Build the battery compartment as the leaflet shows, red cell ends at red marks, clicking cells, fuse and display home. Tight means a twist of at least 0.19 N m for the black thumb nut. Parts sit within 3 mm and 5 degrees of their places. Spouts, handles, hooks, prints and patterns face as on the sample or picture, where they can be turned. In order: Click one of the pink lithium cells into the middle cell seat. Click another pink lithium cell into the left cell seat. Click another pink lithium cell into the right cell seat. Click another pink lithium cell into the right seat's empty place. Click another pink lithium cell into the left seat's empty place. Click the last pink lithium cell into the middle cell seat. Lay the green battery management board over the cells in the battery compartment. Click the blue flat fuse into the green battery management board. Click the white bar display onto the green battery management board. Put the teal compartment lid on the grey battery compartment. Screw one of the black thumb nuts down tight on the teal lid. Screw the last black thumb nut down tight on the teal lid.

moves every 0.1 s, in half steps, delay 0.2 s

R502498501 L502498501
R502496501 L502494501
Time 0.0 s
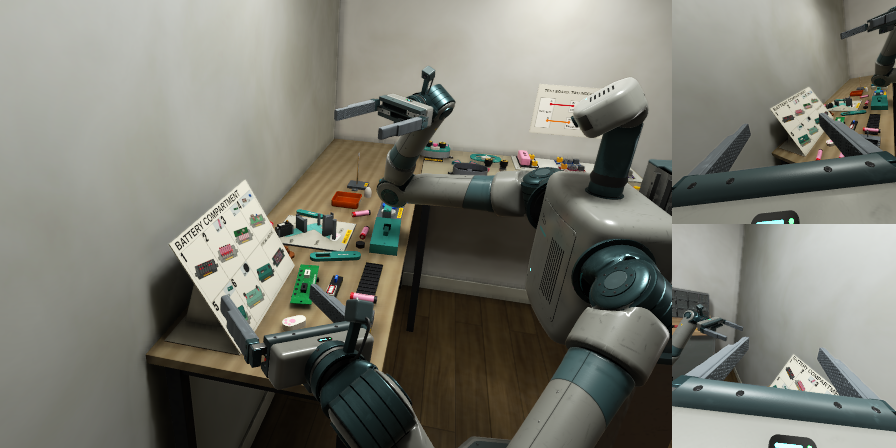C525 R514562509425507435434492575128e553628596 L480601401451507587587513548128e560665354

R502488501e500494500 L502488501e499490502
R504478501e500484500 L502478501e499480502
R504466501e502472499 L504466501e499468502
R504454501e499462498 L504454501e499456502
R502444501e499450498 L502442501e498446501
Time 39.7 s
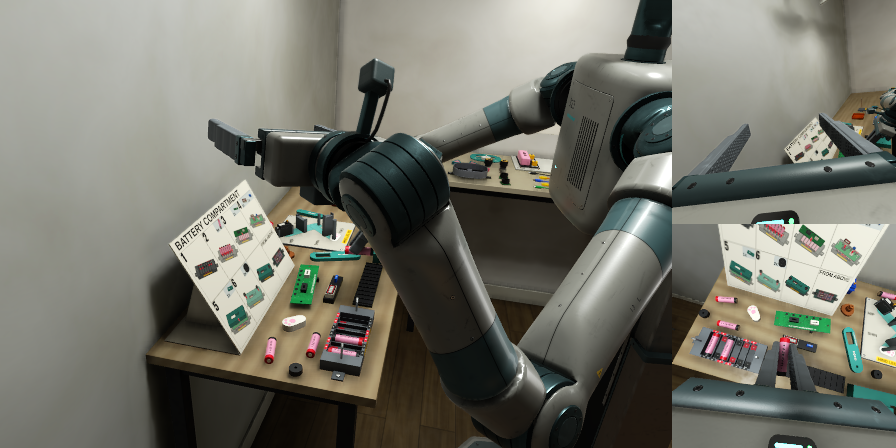C525 R516637504450586504508500600018e562600585 L480539401451507587587513548128e560604354

R492556392500512500500e429452389
R494568414500512500500e449464407
R497570447498512499500e466474433
R500560471498512499500e477480457
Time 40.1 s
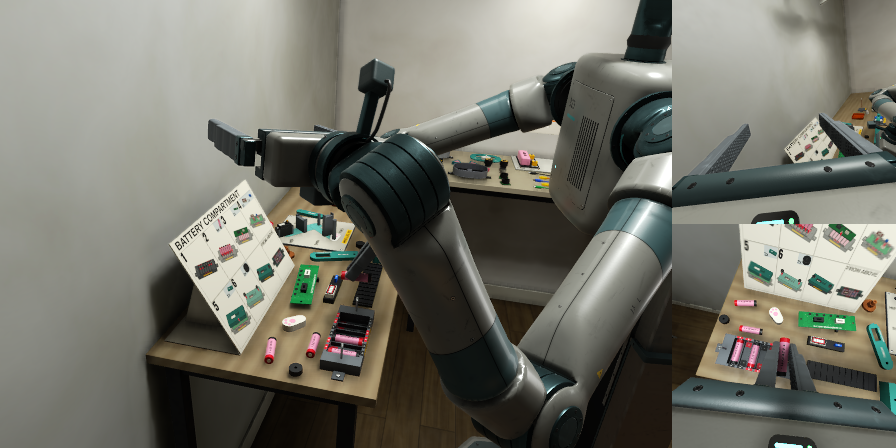C525 R514643484450586508515499599018e546591565 L480539400451507587587513548128e560604354

R501538489e487486477
R501520498e493490490
hold
hold
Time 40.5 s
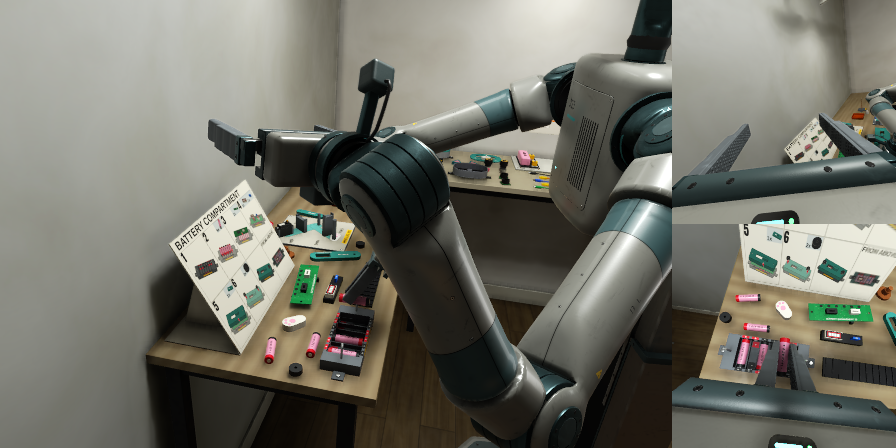C525 R513652479451587511521500598018e541588556 L480539401451507587587513548128e560604354

hold
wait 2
R503498503
R504498505
hold
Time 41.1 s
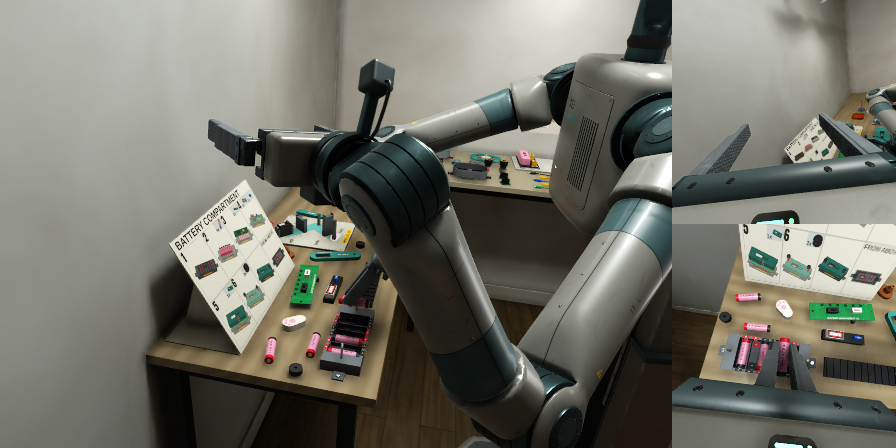C525 R513653478451587511521500598018e541587556 L480539400451507587587513548128e560604354

hold
R501498504
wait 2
R503544503
R503586503501502502500
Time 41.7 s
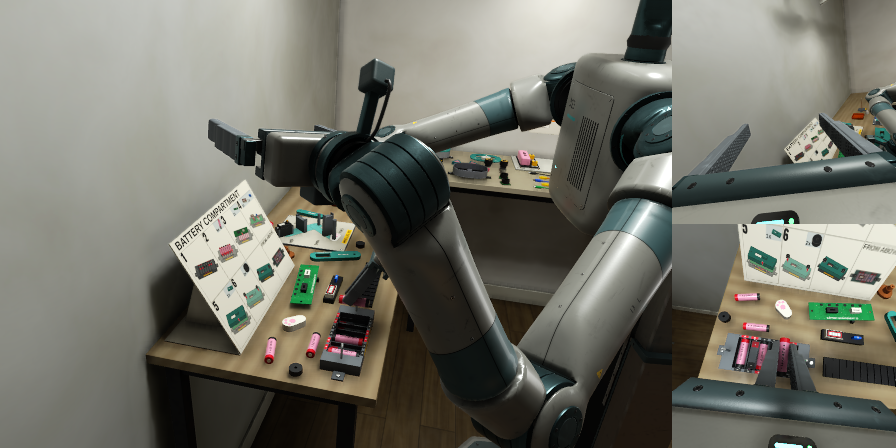C525 R513653479451587511521500598018e541587556 L480539401451507587587513548128e560604354

R503596503
R502572501
R502544501
R504526501
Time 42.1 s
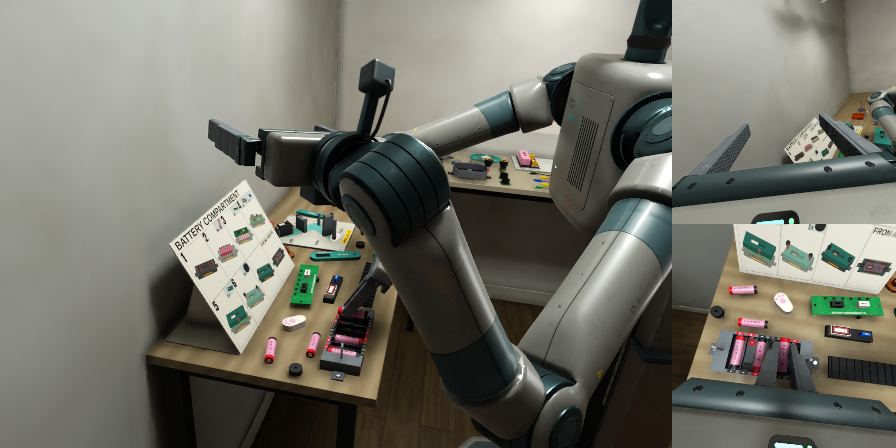C525 R513663479451586512522500597018e543593556 L480539401451507587587513548128e560604354

R502514501
hold
hold
hold
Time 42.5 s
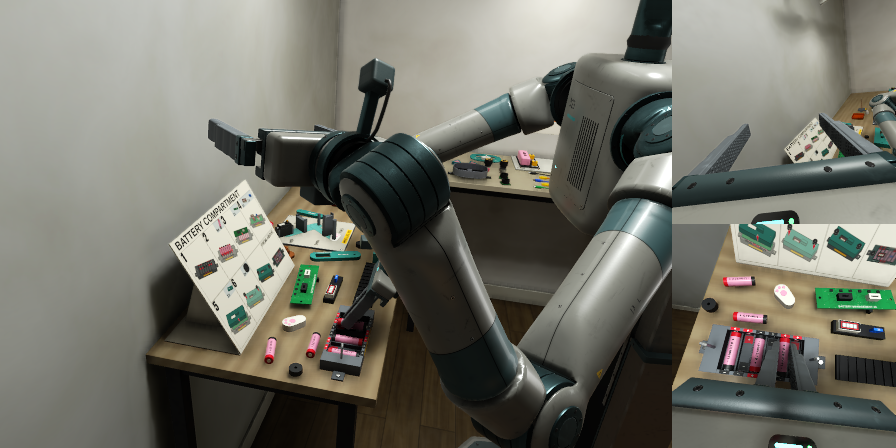C525 R513670479451586511522500598018e545596555 L480539401451507587587513548128e560604354

hold
R502498501500500500510
R502498501500500500506
hold
hold
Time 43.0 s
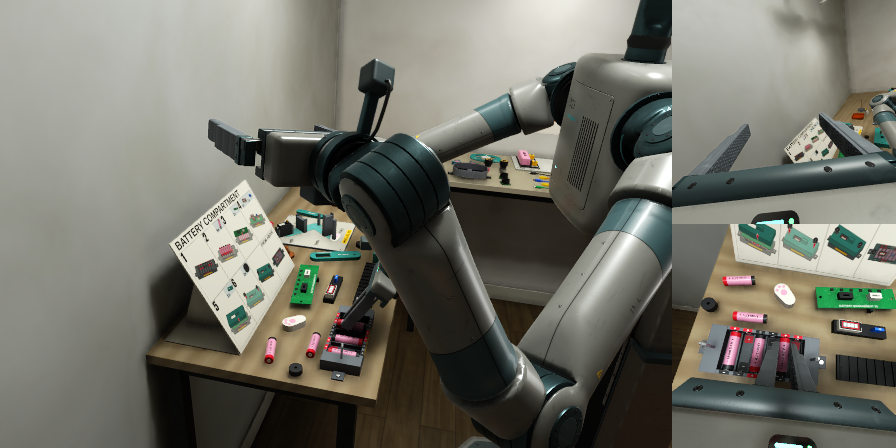C525 R513670479451586511522500597028e545596555 L480539401451507587587513548128e560604354

R502490501
R502474501
R504466499e488480501
R507472494
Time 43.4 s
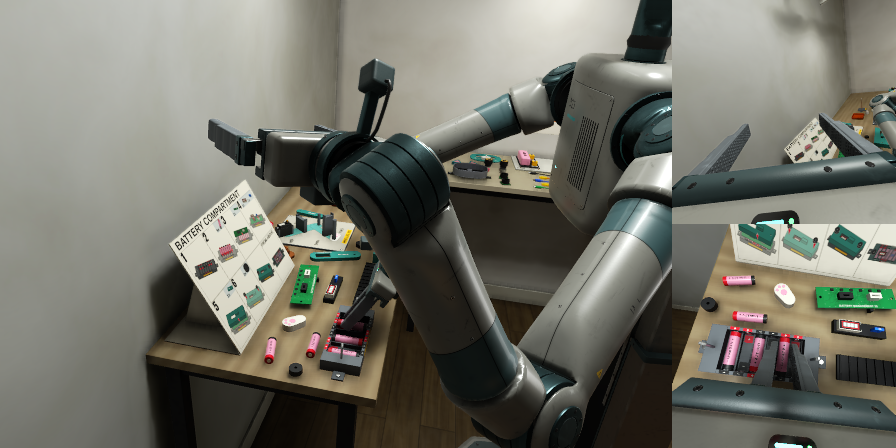C525 R513670479451586511522500597024e545596555 L480539401451507587587513548128e560604354

R508484491
hold
hold
hold
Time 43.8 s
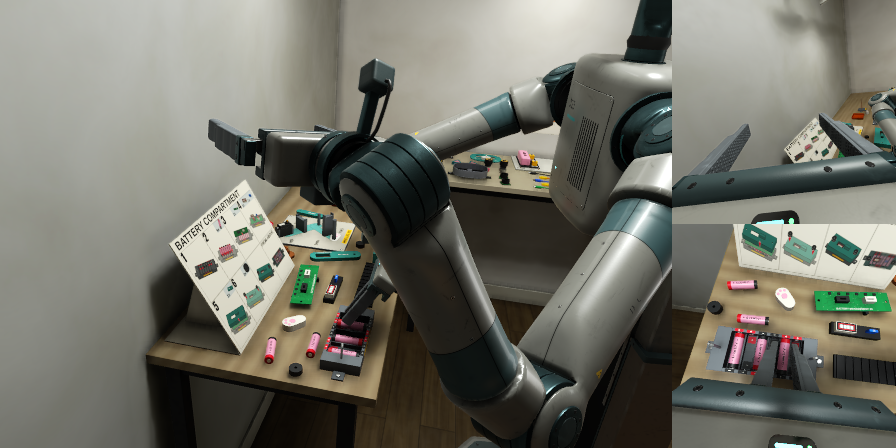C525 R514666478451586511522500598024e544594554 L480539401451507587587513548128e560604354

R502498501500500500476
hold
hold
hold
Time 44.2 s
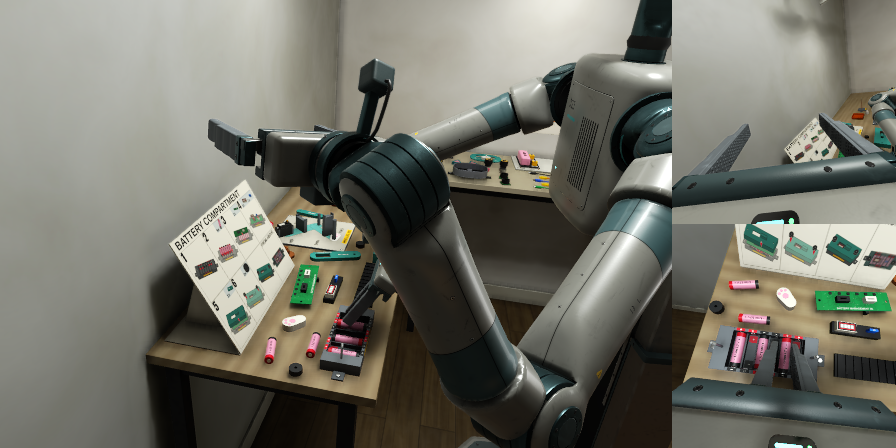C525 R514665478451586511522500598015e544594554 L480539401451507587587513548128e560604354

R501504502
R501512502
R503518503
R503522503
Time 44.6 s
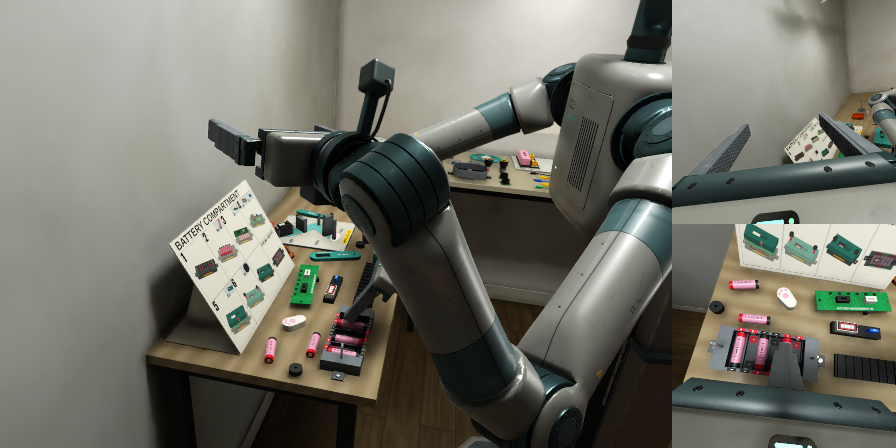C525 R514666478451586511522500598000e544594554 L480539400451507587587513548128e560604354

R502522501
R503528503
R501524504
R503520503
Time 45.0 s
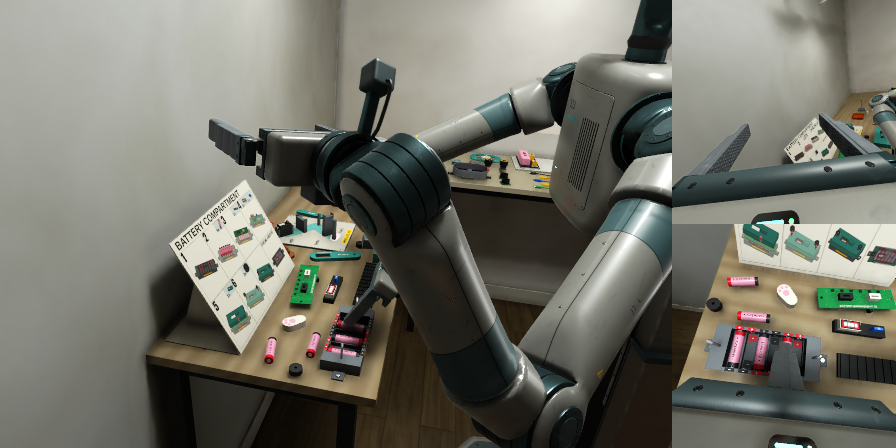C525 R514669478451586511522500597000e544596554 L480539400451507587587513548128e560604354

hold
hold
R503494503
R503468503
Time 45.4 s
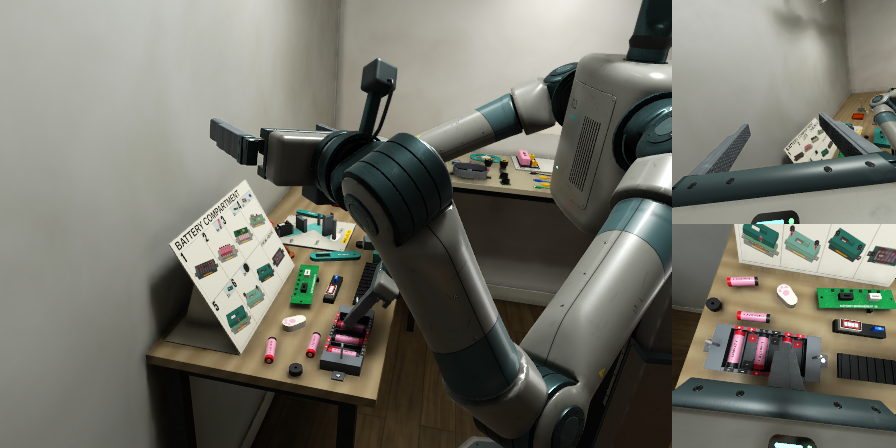C525 R514669478450586512522500597000e545596553 L480539401451507587587513548128e560604354

R503440503e484466509
R500416506e470436511
R490412536e468414534
R474420570500498500540e478408569
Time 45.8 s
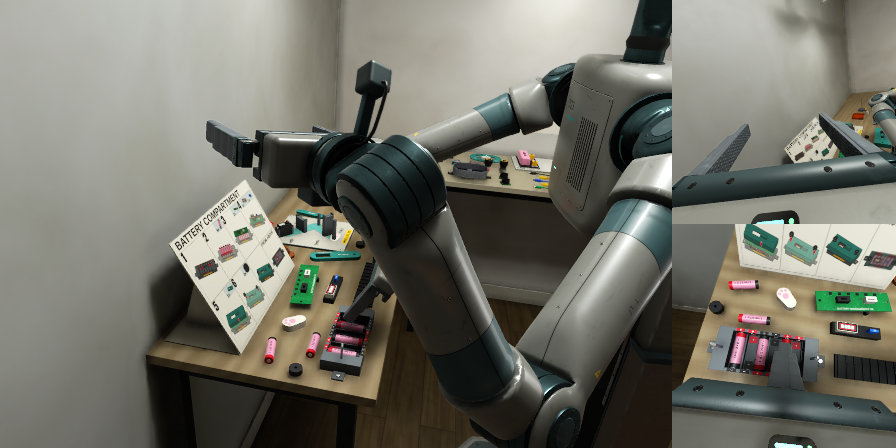C525 R513664478451586511522500598000e544594554 L479539401451507587587513547128e559604354

R459438603500498500540
R450456622500498500540
R446472632500500500540
R445482634500500500540e540456620
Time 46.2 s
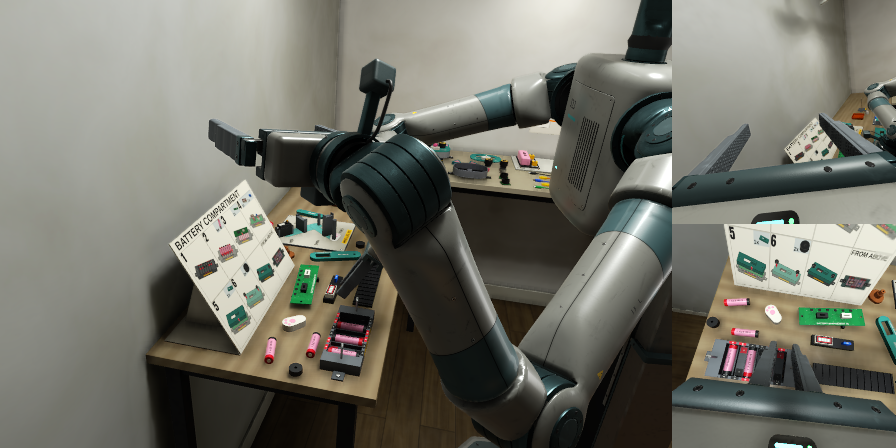C525 R509652489451586511521500598040e540581563 L480539400451507587587513548128e560604354

R445490634500498500517e545456614
R445494636e549456607
R443494637
R444494639
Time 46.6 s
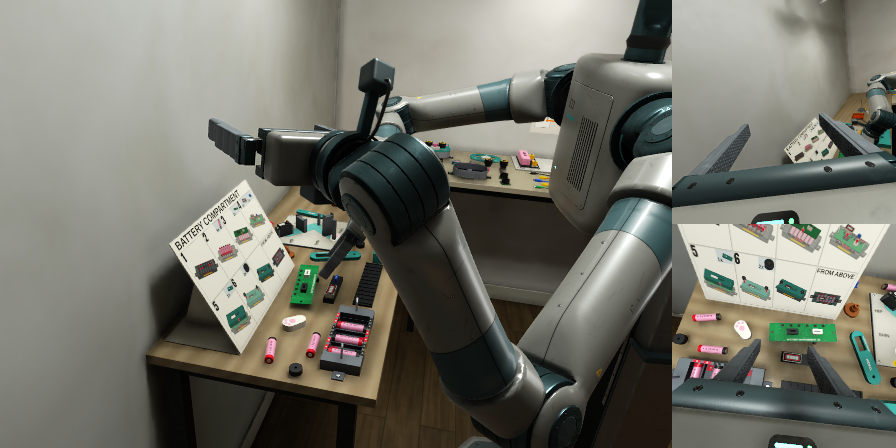C525 R500649510451586510520500598085e546573583 L480539401451507587587513548128e560604354

R443496637
R443496637501500502500e555470576
R443496637501498502500e553468568
R443494637e550470561
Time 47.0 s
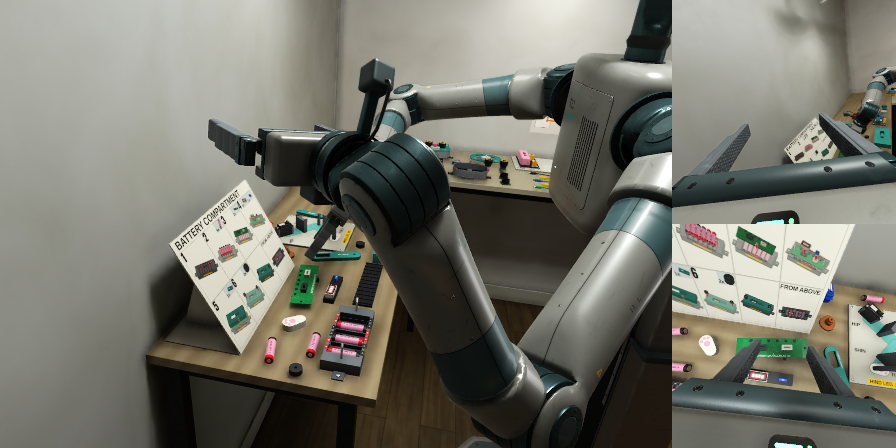C525 R490649532451587510520500598085e555568599 L480539401451507587587513548128e560604354

R443494637e549472555
R443494637e542476544
R443496637e538480537
R443494635501498502500e532482531
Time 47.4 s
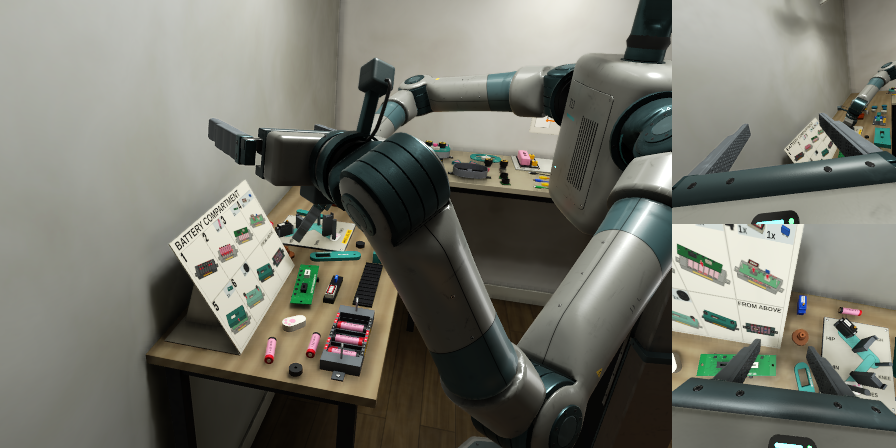C525 R480648554450586510519500598085e564563610 L480539401451507587587513548128e560604354

R443494637e526486524
R443496635e517488516
R445500636
R444506632
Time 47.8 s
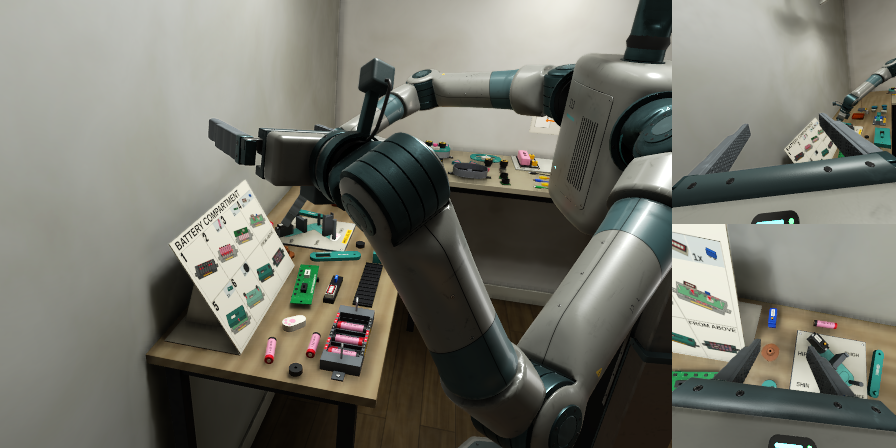C525 R471648577450586509518500598085e570559615 L480539401451507587587513548128e560604354

R448514625501500502500
R454524611
R466532586501498502500
R477534558
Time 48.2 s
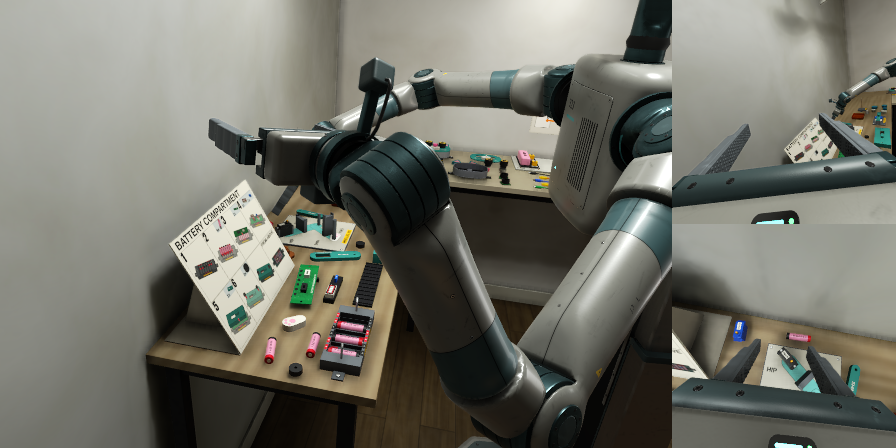C525 R462650598450586509518500598085e571559617 L480539401451507587587513548128e560604354

R486524533
hold
hold
hold
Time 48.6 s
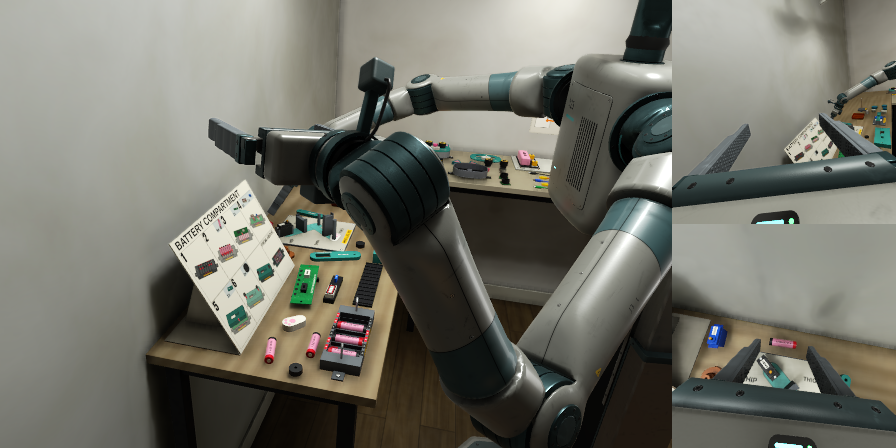C525 R458655607450586508517500599085e570562615 L480539401451507587587513548128e560604354

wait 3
R503498497
hold
R503498497
hold
